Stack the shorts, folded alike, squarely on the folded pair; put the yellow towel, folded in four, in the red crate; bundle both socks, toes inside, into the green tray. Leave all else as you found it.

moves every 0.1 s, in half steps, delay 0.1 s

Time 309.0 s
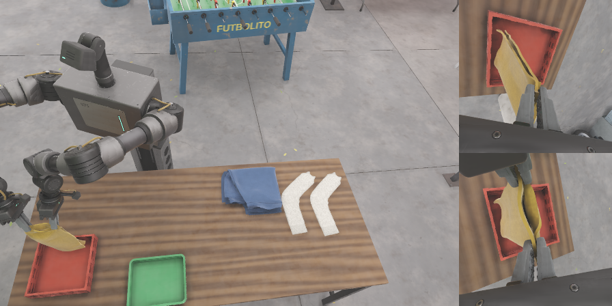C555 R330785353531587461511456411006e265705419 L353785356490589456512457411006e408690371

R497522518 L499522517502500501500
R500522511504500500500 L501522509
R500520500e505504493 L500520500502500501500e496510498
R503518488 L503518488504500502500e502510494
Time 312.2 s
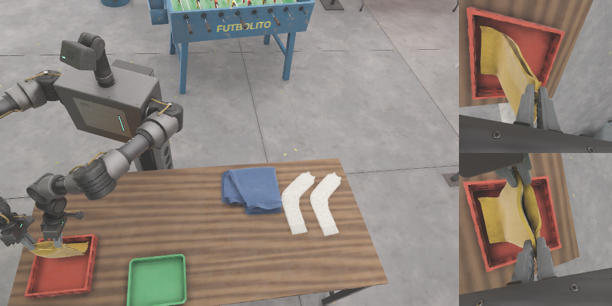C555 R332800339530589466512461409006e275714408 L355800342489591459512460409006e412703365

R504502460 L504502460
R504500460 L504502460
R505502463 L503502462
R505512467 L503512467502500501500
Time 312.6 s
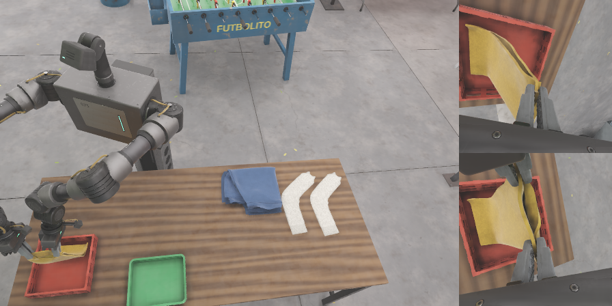C555 R333800330530589466512461409006e280715404 L356800333490591459512461409006e415705363

R505522472 L505522472
R504528476502500501500 L506528476
R504530476 L503530477502500501500e508536492
R505532478e529518482 L504532480e508540492
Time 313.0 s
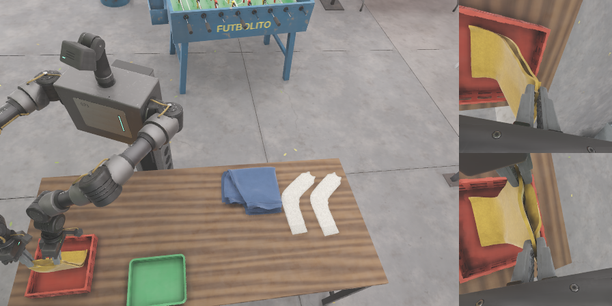C555 R334805325530589467512462408006e286719400 L356805327489591460512462408006e416709362

R506534481 L507532479
R504532480500500500500 L504532480500500500500
R504536484 L504536484
R502536486 L502536486
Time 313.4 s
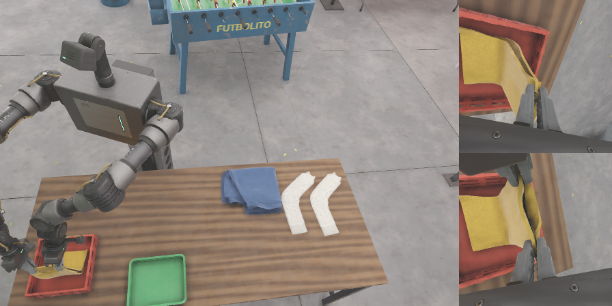C555 R335812320530590467512462408006e292723397 L357812323489592461512463408006e417716361

R502536486 L504536486e503542499
R504534486 L504534486e503542499
R504532486 L505532487
R502524490 L502524490
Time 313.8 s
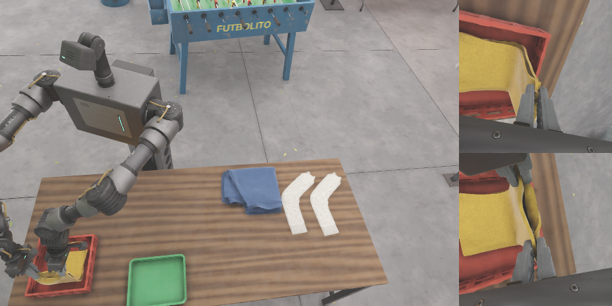C555 R335820317530590467512463408006e298729395 L358820320490592461512463408006e417724361

R502516494 L501516494
hold
hold
R500498500
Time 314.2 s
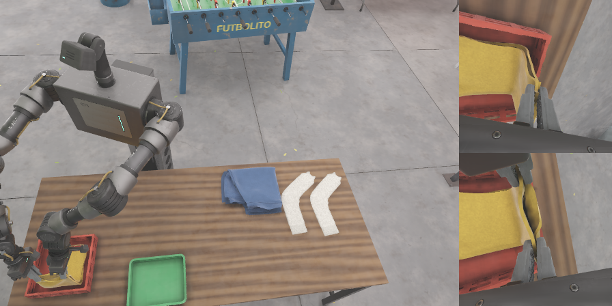C555 R336823316530590467512462408006e301733394 L358823319489592461512462408006e416728361

hold
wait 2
R500502504 L500502504
R500506511502500501500 L499506513502500501500
R500510522504500500500 L499510523
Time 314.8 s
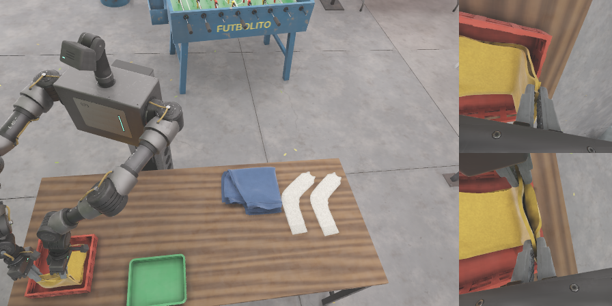C555 R336823316530590467512462408006e300733394 L358823319489592461512463408006e416728361

R499514532504500500500 L500514530504500500500
R500518537504500500500 L500518535504500500500
R498518536504500500500 L498520536506500501500
R499520534504500500500 L498522536
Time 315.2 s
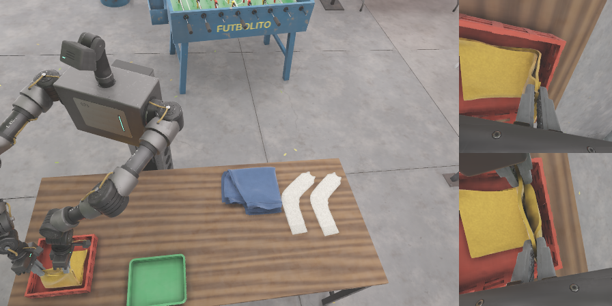C555 R335826323530591470512465407006e296734396 L358826326489593464512465407006e417729361

R499524534504500500500 L499522532504500502500
R501526533504500502500 L499524532504500502500
R499524534504500502500 L501526533504500500500
R499524532504500500500 L499526532504500500500
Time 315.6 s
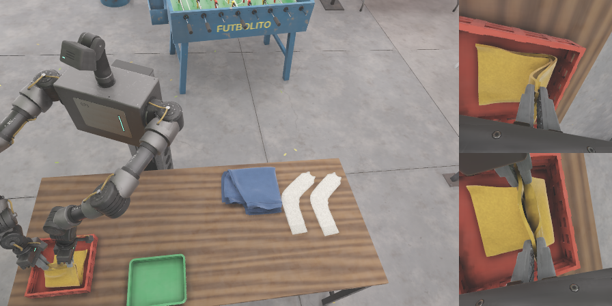C555 R335831330529592472512468406006e292736398 L358831333488594467512468406006e417732361

R497526532504500500500 L497526532504500500500e493512506
R498530530504500500500e493510506 L497528532504500500500
R499530528504500502500 L498528530504500502500
R499528528504498502500 L499530528504500502500
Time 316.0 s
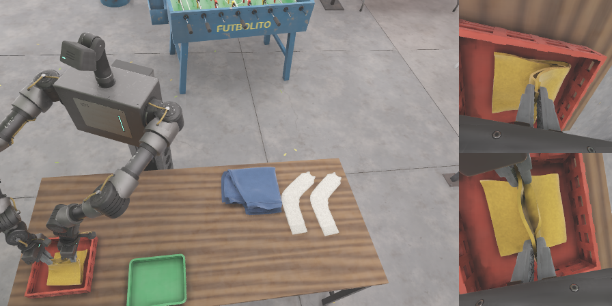C555 R334837336529592475512471405006e290738400 L357837339489594469512471405006e416736363

R499528528504500500500 L502528527504500502500
R499528528504500500500 L499528528504500500500
R498528525 L498526525
R498520519502500501500 L498522521
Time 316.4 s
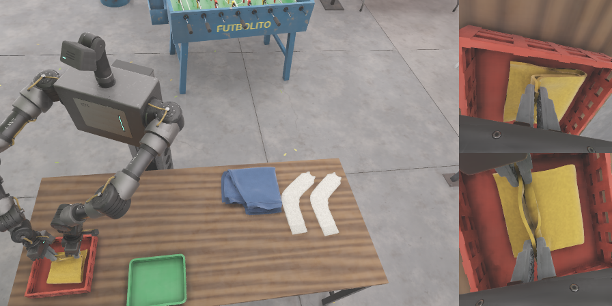C555 R335843342529593478512473404006e289741401 L357843345488595472512473404006e416740364

R499512513 L500512511502500501500
R501506507 L500506504
hold
hold
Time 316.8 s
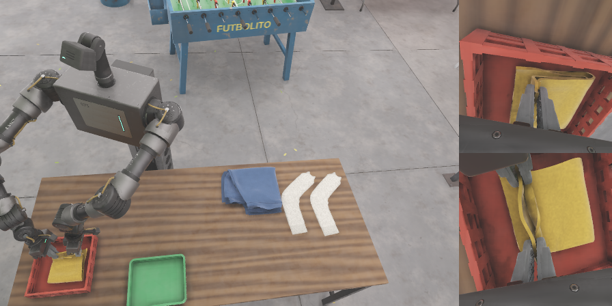C555 R334846344529593478512474404006e288743402 L357846347488595473512474404006e415743365

hold
R499504502 L500502504
R499508506502500501500 L501508507
R502512512 L502514510502500501500
R502514512502500501500 L502516512
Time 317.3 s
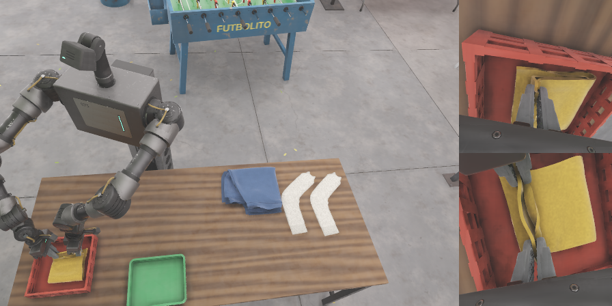C555 R334847345529593479512474404006e288744403 L357847348488595473512474404006e415744365

R501514509 L501514509502500501500
R499512506 L501510509
hold
hold
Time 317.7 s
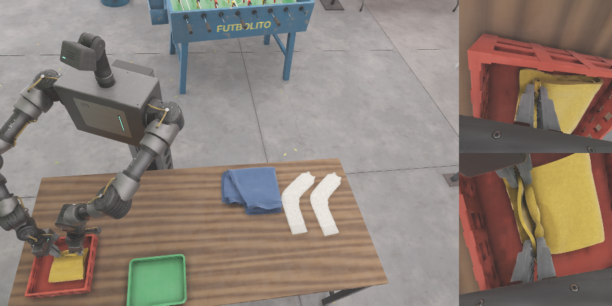C555 R334849347528594480512475404006e288746403 L357849350487596474512475404006e415746366

hold
R500500504503500499506 L501502503503500499506
R499500506504500500509 L499500506504500500509
R499498506 L499500508504500500500
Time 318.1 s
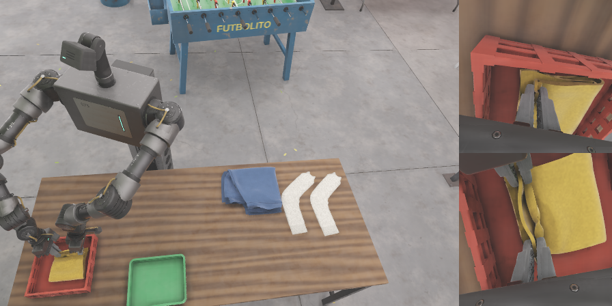C555 R334850348529594480512476404008e288746403 L357850350487596475512476404009e415746366

R499498506504500502508 L499498506504500500508
R499498506504500502500 L499498506
R499498506504500500508 L499498506504500502507
R499498506504500500500 L499498506
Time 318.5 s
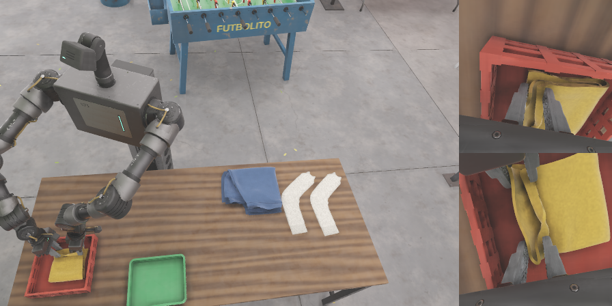C555 R334849349528594483512479403029e288745403 L357849352487597477512479403029e415746366

R499498506 L500498504504500500500
R500498504502500501500 L498498504
hold
hold
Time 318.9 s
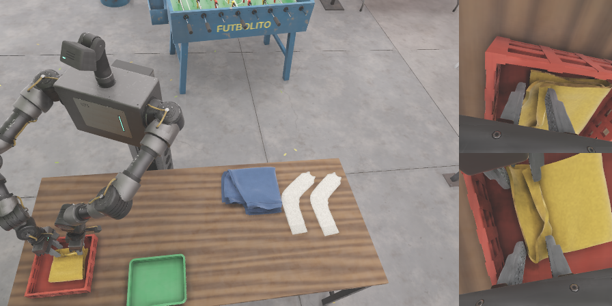C555 R334849350528595485512481403030e288745403 L357849353487597480512481403030e416746365

hold
R500488500 L502490501
R501474503502500501500 L501476503e503478493
R500454504 L500454504502500501500e501462487
R499438506502500501503 L499436506502500501503
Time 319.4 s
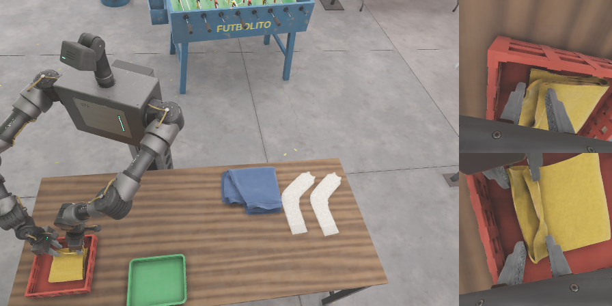C555 R334847350528595485512481403030e288743403 L357847353487597480512481403030e416744365

R490426502501500503500 L509426504501498498500
R483424499499500506506e484434497 L516424503501498494506
R482424497498502510500e484436502 L522424500499498491500
R480426496496502509503e487438501 L522424500499500493503
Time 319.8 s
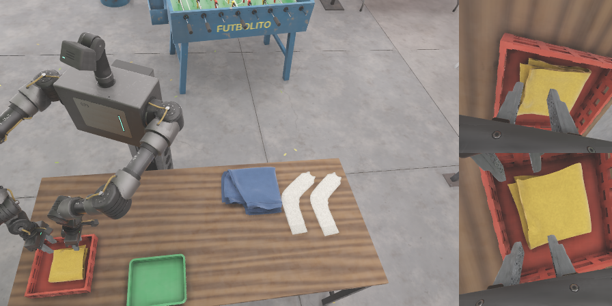C555 R332832350525596485513481403036e283732403 L358832354489597480513482403036e418733361

R480426496496502509500e486440507 L519426502499500493500
R482430497496502509500 L519432502499498493500
R487448499499502508500 L514448502499498493500
R490468498 L511466500
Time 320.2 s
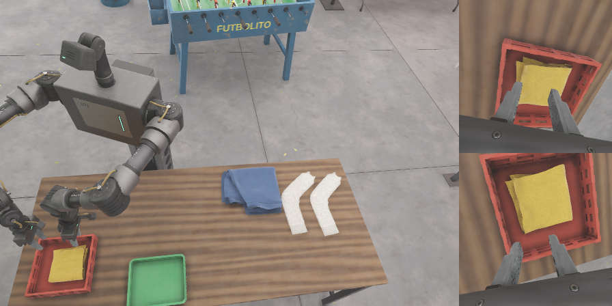C555 R328817350519597482512479403039e280720404 L363817354494598479513480403039e420721359

R496486498 L504486500
R499496497
hold
L500500500
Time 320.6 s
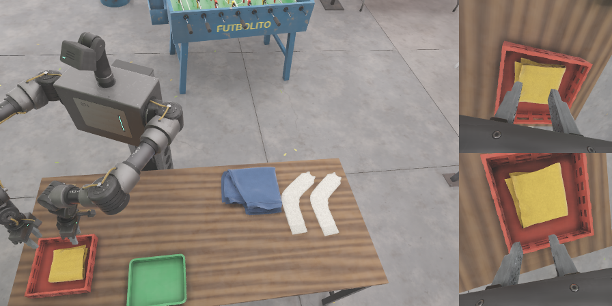C555 R327812349517597482512480403039e280716404 L364812354495598479513479403039e420718359

hold
R501500503500502500500 L503500503500504500500
R502500505500504500500 L509500508501510498500
R505502509501508498500 L518502514503520499500
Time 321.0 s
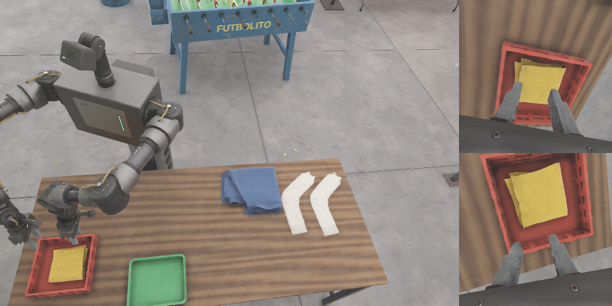C555 R327812349517597482512480403039e280716404 L364812354495598479511479403039e421718359

R506502511503512497500 L524502519502528501500
R508502512503514497500 L529502523504530502500e531492487
R508502512503516497500 L530502526504532500500e533486488
R507504514503516497500 L530502526504534500500
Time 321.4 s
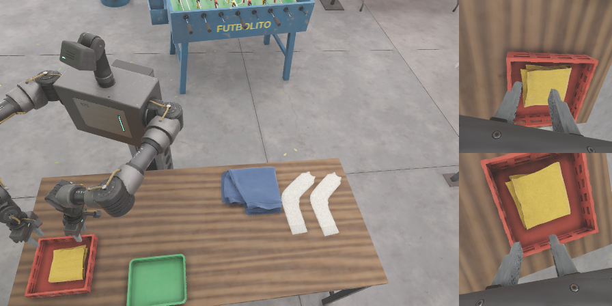C555 R328813351517597482505481402039e279717405 L368813357492598481497480402039e426717357

R506504516503516497500 L530504526504534500500
R507502514503516497500 L530504526504534500500
R507502514503516497500 L530504526503532499500
R507504514503516497500 L530504526503532499500
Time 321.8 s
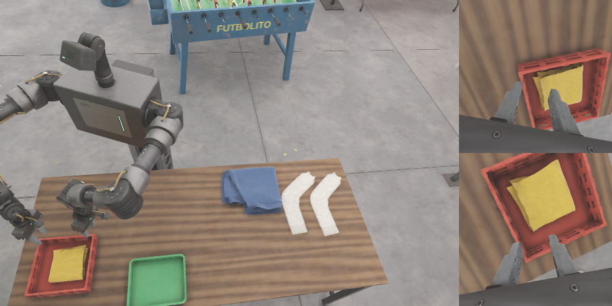C555 R329813354517597482493483402039e278719405 L374813363489598486473483405039e433716354

R507504514503516497500 L530502526504534500500
R507504514503514497500 L532504527504534500500
R508502512502514496500 L532504527504534500500
R508502512502516496500 L533504525504532500500
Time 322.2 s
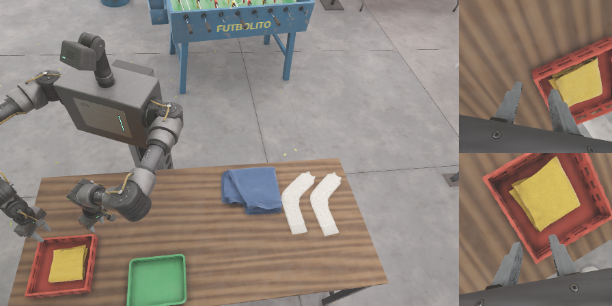C555 R331814357517597483480486403039e278720406 L382814369486599492448486416039e440716353

R507502514503516497500 L530502526504532500500
R507504514503516497500 L532502527504534500500e523496497
R507504514503516497500 L532504527503534499500
R507504514503516497500 L532504527503534499500
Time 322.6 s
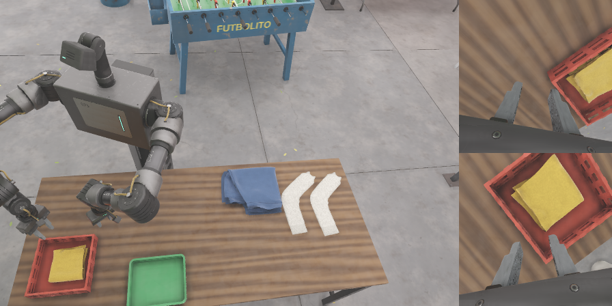C555 R332815360517597482468488406039e277721406 L388815375485599498429488431039e446716352

R507504514503514497500 L532504527504534500500
R507502514504516495500 L531502524504532500500
R507502514504516495500 L532502527504532500500
R507502514503516497500 L532502527504534500500
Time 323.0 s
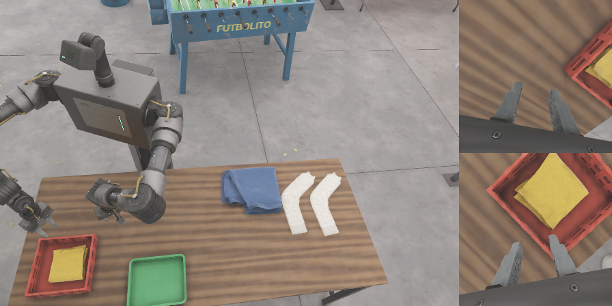C555 R334816363517597483458492410039e276723407 L395816380485599504414489450039e452716351

R507504514503514497500 L532504527504534500500
R507504514503514497500 L533504525504534500500
R507504514503516497500 L533504525503532499500
R508502512503516497500 L533502525503532499500e511500500
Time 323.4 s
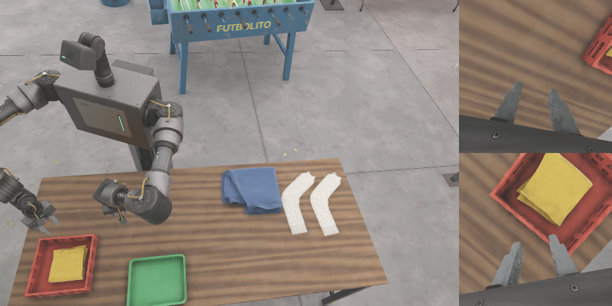C555 R335816366518597484448495415039e276725407 L402816386487599511404491473039e456717351

R505502513503516497500e500500500 L533502525504534500500e515498500
R505502513503514497500e500498500 L531502524504532500500e515500500
R506502511503514497500 L529502523503530499500e509502499
R507502509501512498500 L523502518502522501500e506504501
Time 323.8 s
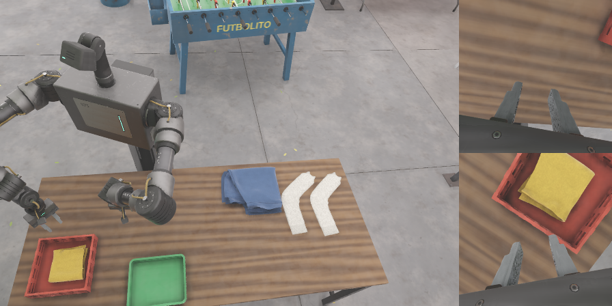C555 R336817368518597484438498422039e275725408 L409817391491598516400491496039e459717351

R504502506501506498500 L515502511502514501500e502500501
hold
L501500503
L500500500500500500500
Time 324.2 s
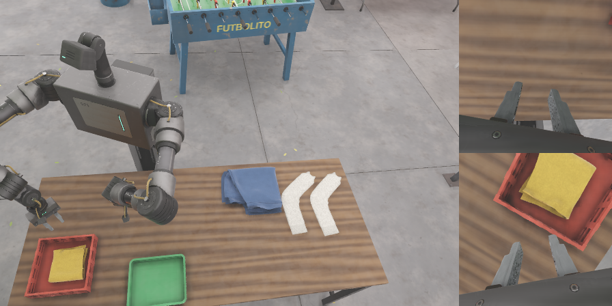C555 R337817370518597484434500425039e275726408 L412817393493598518401491508039e460717351

hold
hold
B500500503
R500498500500502500500 B499500508
B498500514
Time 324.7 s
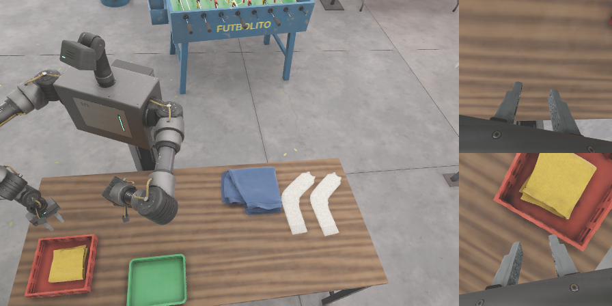C555 R338817369518597484434500425039e276726407 L412817393493598518401491508039e461717351

B497500519
B496500524
R504500502 B495500529
R502500501 B494500535
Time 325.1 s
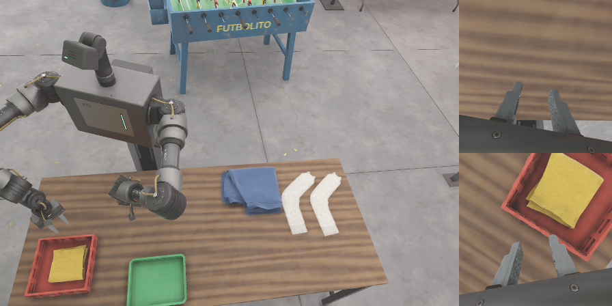C555 R344817367519597485438500422039e280726402 L418817395492598517400491502039e468717356

B493500540
B492500545
B492500549
R502498501500498500500 L501498503 B491500554
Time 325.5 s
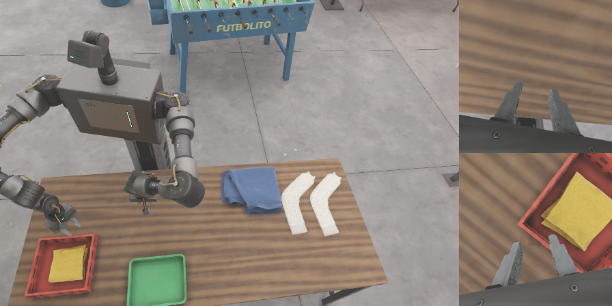C555 R359817364521597488448500415039e292726390 L429817401490598516401491490039e484717368

B491499557
R502500501 L502500501 B490499561
L502500501 B489499565
B489499569
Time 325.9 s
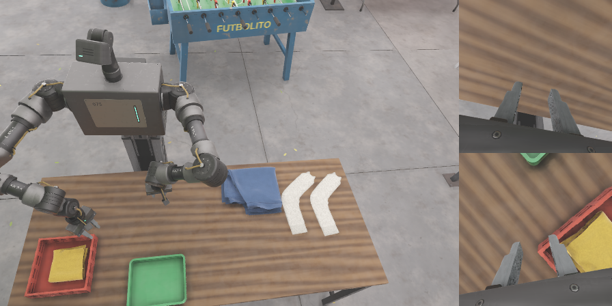C555 R382817362523597492465500406039e310726376 L443817411487598514404491472039e503717388

B489499572
B488499575
B487499577
B487499580
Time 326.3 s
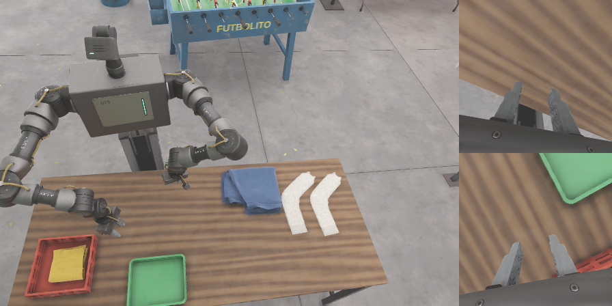C555 R409817366524597497486500401039e336726364 L458817427484598511413491452039e522717418

R501498503 B487499580
B486499583
B486499584
L499500502 B487499584
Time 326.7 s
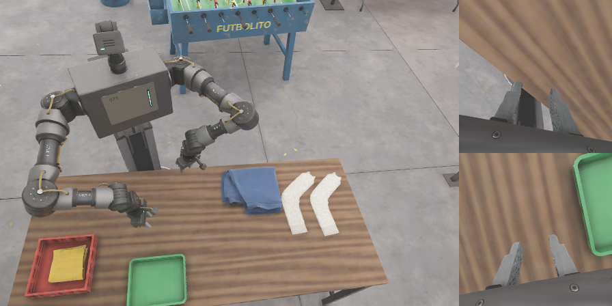C555 R439817378524597503511500401039e369726358 L471817449482598507428491432039e535717456

B487498586
B486498584
B486498584
B487498580
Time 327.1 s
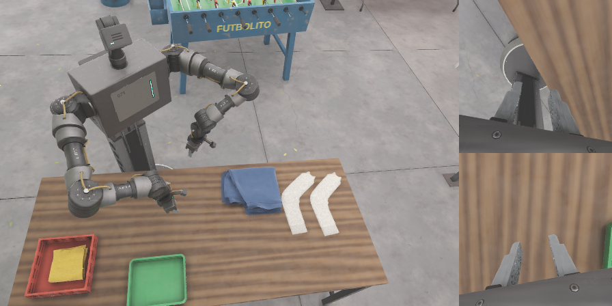C555 R465817398522597509537500407039e403726360 L478817475481598502448491415039e537717499

B487498581
B487498579
B488498576
B488498576
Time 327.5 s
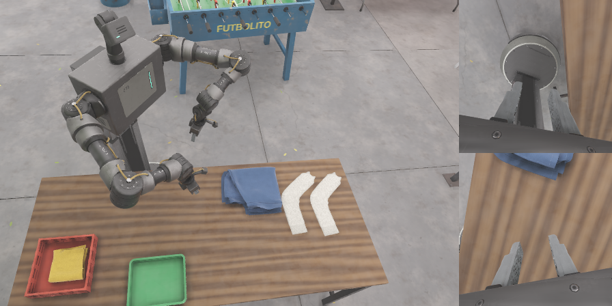C555 R485817422519597514559500419039e434726370 L477817500481598497471491405039e530718537

B488498572
B489498570
B490498565
R499500497 B490498563
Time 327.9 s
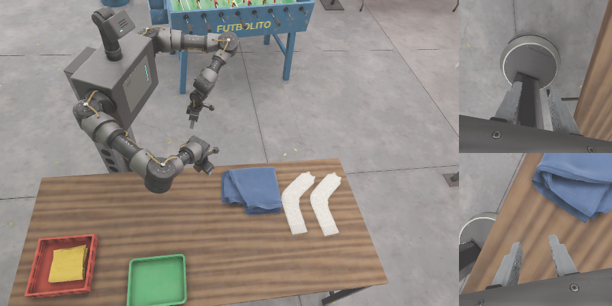C555 R497817448516597518576500434039e459726385 L472817522482598492493491401039e514718570

B491498559
B492498554
B492498551
B493498545
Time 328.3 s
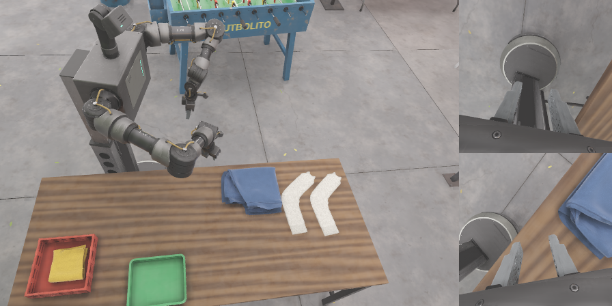C555 R502817470512597521586500450039e476726402 L464817539484598489511491401039e497717594

B494498540
R500500496 B495498537
L501500498 B496498532
L501500498 B496498527
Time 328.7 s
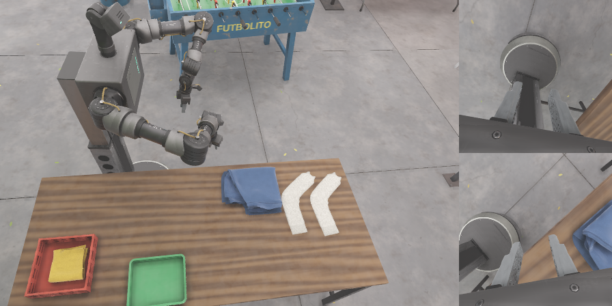C555 R503817486509597522592500461039e486726415 L457817549485598487524491403039e482717608

B497498522
B498498515
R499500497 L501500498 B499498510
hold
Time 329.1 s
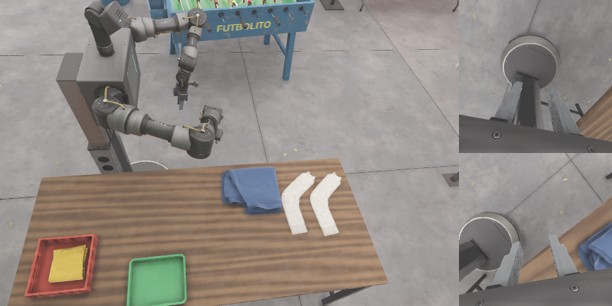C555 R503817494508597523594500467039e491726422 L452817554486598486530491405039e474718614

R501500498500502500500 B504498503
B510499502
L503500499 B517499504
B523499506
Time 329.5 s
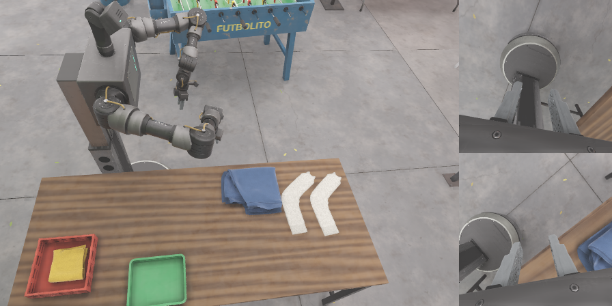C555 R504817493508597523594500466039e492726421 L454817554486598487530491405039e476718614

B529499509
B535500512
B541500512
B546500510
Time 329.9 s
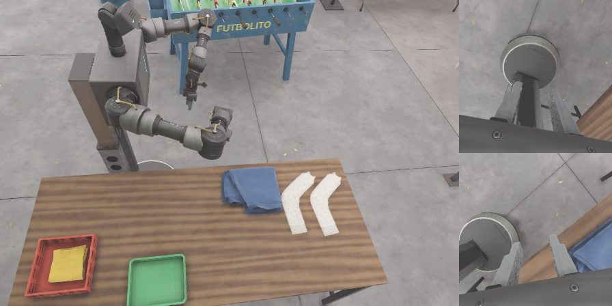C555 R517817493509597523594500465039e504726422 L467817554486598487529491405039e490717615

B551501510
B556501511
B560501508
B562502507
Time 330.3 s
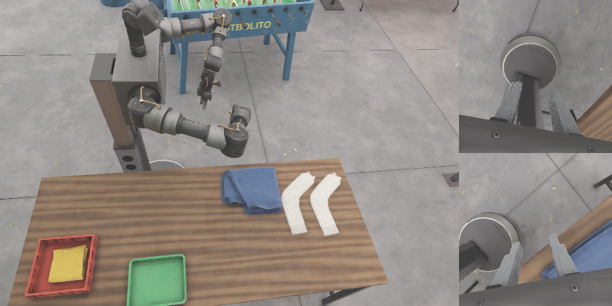C555 R539817496508597523594500466039e527726425 L489817557486598487530491405039e511717617

B566502507
B568502504
B570502502
B570502501
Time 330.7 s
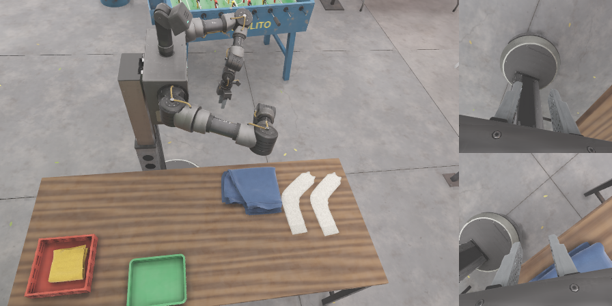C555 R564817500508597523594500467039e556726429 L514817560486598486530491405039e539717621

B571502500
B570502499
B570501498
B567501497
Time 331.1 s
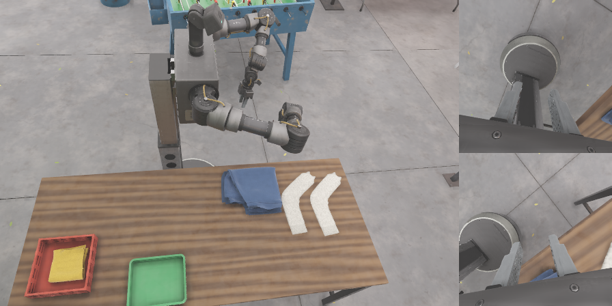C555 R599817505508597523595500467039e588726433 L548817565486598486531491405039e569717626

B565501498
B562501498
B559501497
B554501498
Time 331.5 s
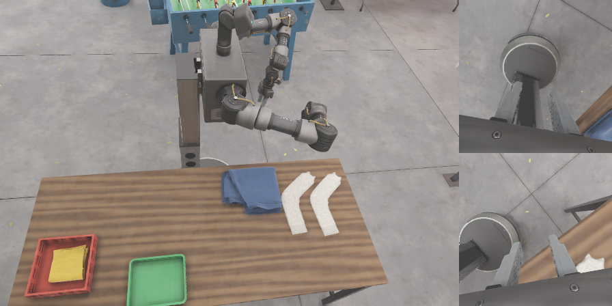C555 R628817508508597523595500467039e616726436 L577817568486598486531491405039e598717629

B548501498
B543501498
B539501497
B533500497
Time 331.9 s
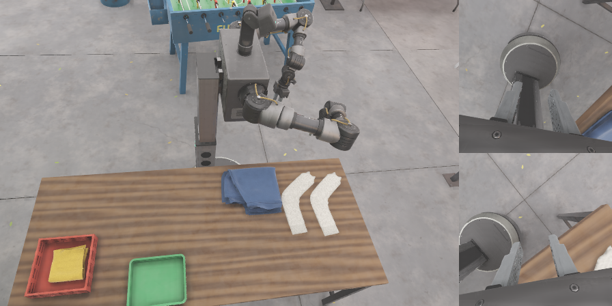C555 R648818510508597523595500467039e638726439 L597818570486598486531491405039e620717631

B527500497
B520500499
B513500500
B506500500
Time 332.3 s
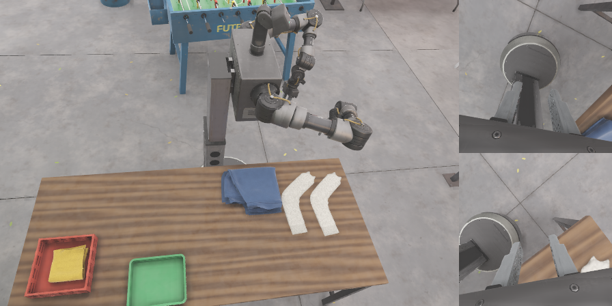C555 R662818511508597523594500467039e650726440 L612818571486598486531491405039e632717632

B502500499
B502500493
B505500484
B507500474
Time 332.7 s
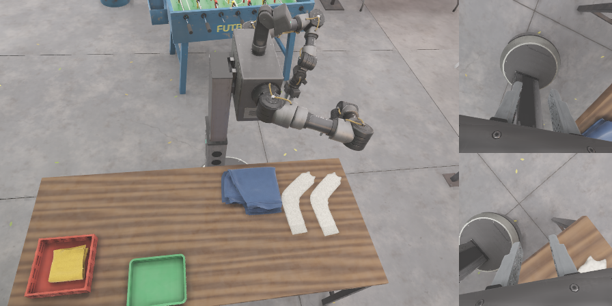C555 R663817510508597523594500466039e651726438 L613817571486598486529491405039e636717631

B509500465
R502502496 B511500456
B514500448
L499498497 B516500441
